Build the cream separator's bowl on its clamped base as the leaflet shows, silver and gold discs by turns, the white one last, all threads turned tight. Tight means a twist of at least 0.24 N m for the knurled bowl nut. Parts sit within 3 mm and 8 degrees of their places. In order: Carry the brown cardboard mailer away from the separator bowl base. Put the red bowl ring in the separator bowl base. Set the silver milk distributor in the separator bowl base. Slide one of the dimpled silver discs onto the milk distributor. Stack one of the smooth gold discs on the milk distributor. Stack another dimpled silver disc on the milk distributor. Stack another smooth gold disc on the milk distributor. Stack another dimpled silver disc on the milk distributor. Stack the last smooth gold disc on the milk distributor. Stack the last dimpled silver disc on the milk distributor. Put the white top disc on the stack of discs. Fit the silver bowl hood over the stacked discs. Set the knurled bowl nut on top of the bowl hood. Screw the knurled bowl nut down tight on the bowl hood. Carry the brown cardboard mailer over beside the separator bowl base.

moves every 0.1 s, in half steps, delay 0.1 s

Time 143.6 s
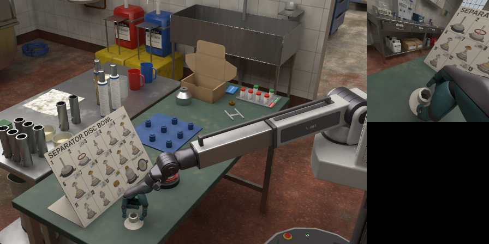C532 R460772522494594467402500519027t515515622i516578623m506536587r491532578l482532570e514723546

Rt500504500m500501501r500500501
Rt500502500i500496500
Rt500504500i500492500
Rt500507500
Rt500510500i500493500
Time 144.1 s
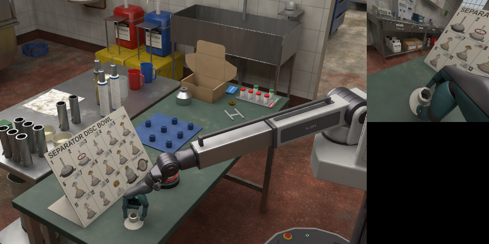C532 R460773522494594467402500519024t515515622i515573623m506537587r492531579l482532571e513723546

Rt500509499i500494499
Rt500509500
Rt501502499i501494500r500500499l501500500
Rt501506498i502489499m500499497r500499496l501500498
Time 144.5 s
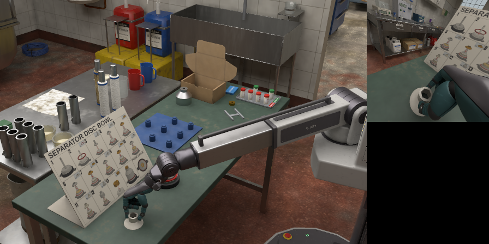C532 R460773522494594467402500519014t515523623i515568623m506537587r492531579l482532571e513723546

Rt501510496i502484497m500498496l502499496
Rt501512496i502487497m500498496r500499496
R500496504t501515496i501487497m500498496r500499496l502499496
R505476514m500498496r500499496l501499496
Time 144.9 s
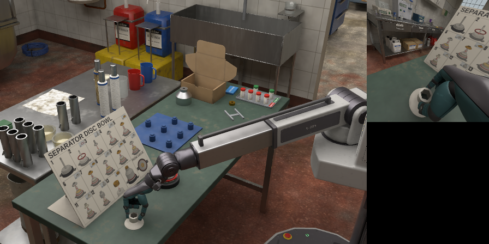C532 R460773522494594467402500519013t515522622i515565623m506535583r492531575l483531567e513723546

R510452529t501514497m500499496r500499496l501499496
R520444552m501499496r500499496l501499496
R531446572m501499496r500499496l501500497
R536450585m500499496r500499496l501500497
